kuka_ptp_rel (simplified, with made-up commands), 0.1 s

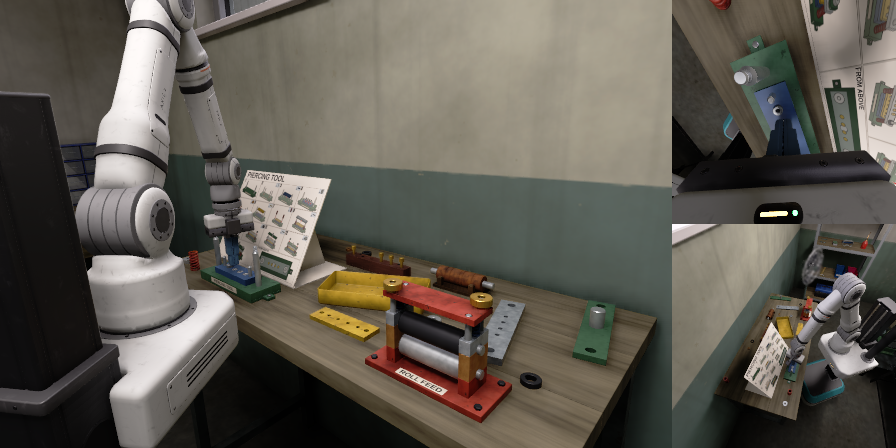R joints -3 23 134 0 23 -38, 429 17 62, -1 0 -100, 65 -76 0, 0. Torso joints 540. Base. Camera -494 -453 402, 95 20 -25, 20 -98 -5

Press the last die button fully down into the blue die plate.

PTP_REL {A1 -0.58, A2 0.62, A3 -0.53, A4 0.09, A5 -0.10, A6 0.50}
GRIP(5.0)
